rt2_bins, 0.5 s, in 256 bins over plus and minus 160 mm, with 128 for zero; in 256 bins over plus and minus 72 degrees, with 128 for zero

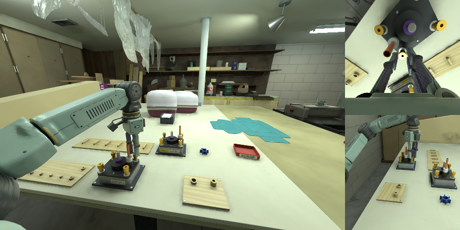R 691 -46 97, 0 0 -100, 94 33 0, 23. Base. Camera 243 -35 375, 89 -36 -28, -37 -93 0

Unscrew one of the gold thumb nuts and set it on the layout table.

0 129 128 127 128 128 29 206 128 128 128
